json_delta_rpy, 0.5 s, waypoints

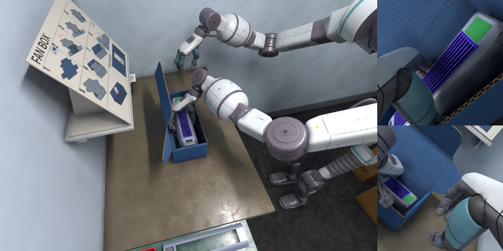R 745 -419 210, 8 3 -100, 94 32 9, 34, tips 21 31 153, 30 85 154, 6 86 154. L 804 -167 54, -3 37 -93, -100 -9 0, 80, tips 21 -9 153, 30 -108 155, 6 -111 155. Base. Camera 840 462 846, -6 -61 -79, -99 13 -3

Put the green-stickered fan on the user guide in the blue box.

{"right": {"position": {"x": -0.1, "y": -0.1, "z": 1.1}, "grip": 0.29, "thumb": {"thumb_x": 0.2, "thumb_y": 0.1, "thumb_z": 0.0}, "index": {"index_x": 0.0, "index_y": -0.1, "index_z": 0.0}}, "left": {"position": {"x": -0.2, "y": 0.4, "z": 1.8}, "rotation": {"roll": -0.2, "pitch": 0.1, "yaw": -0.4}, "grip": 0.69, "thumb": {"thumb_x": -0.4, "thumb_y": 0.7, "thumb_z": 0.0}, "index": {"index_x": 0.1, "index_y": -1.1, "index_z": 0.0}, "middle": {"middle_x": 0.0, "middle_y": -1.0, "middle_z": 0.0}}, "base": {"forward": 0.2, "left": 0.0, "turn_left": 0.0}}
